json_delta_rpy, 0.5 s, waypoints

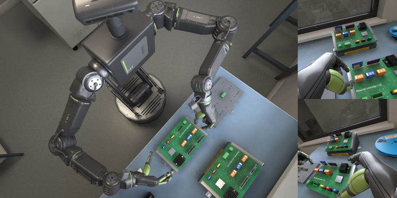R 498 -282 104, -2 85 -52, 100 3 1, 96, tips 15 -12 123, 21 106 124, 4 106 125, -13 107 122, -28 104 102. L 525 -30 94, 5 -44 -89, -100 -9 0, 14, tips 15 -27 125, 15 -67 126, 6 -43 74, -10 -40 65, -21 -39 59. Base. Camera 433 -226 842, -23 17 -96, 74 67 -6

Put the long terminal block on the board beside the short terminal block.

{"right": {"position": {"x": 0.0, "y": -0.1, "z": -0.1}}, "left": {"position": {"x": 5.4, "y": 187.8, "z": -22.0}, "rotation": {"roll": 0.0, "pitch": 0.0, "yaw": -1.8}, "grip": 0.15, "thumb": {"thumb_x": 0.3, "thumb_y": -0.2, "thumb_z": -0.8}, "index": {"index_x": -0.1, "index_y": -0.2, "index_z": -0.2}, "middle": {"middle_x": 0.0, "middle_y": -0.2, "middle_z": 0.3}, "ring": {"ring_x": 0.0, "ring_y": -0.1, "ring_z": 0.0}, "little": {"little_x": 0.2, "little_y": 0.0, "little_z": 0.0}}}
